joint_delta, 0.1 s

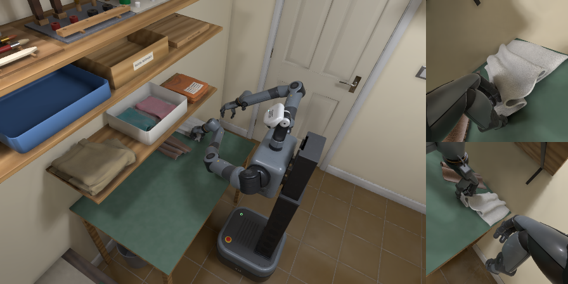R joints 15 117 -40 118 108 -18 -5, 499 -450 96, 5 1 -100, 95 30 5, 48, tips 17 15 124, 26 79 124, 6 79 124, -15 79 121. L joints 70 -5 -75 56 25 -75 87, 611 -206 18, 6 0 -100, -100 -6 -6, 28, tips 16 -19 124, 25 -63 125, 6 -63 125, -14 -63 121. Torso joints 557. Base. Camera -58 998 1365, 29 -64 -71, -88 -47 7

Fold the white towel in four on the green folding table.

R500497501498499498500501t500500500i500500500m500500500r500500500 L498498496493499504502488t501492500i499506500m500504500r500504500
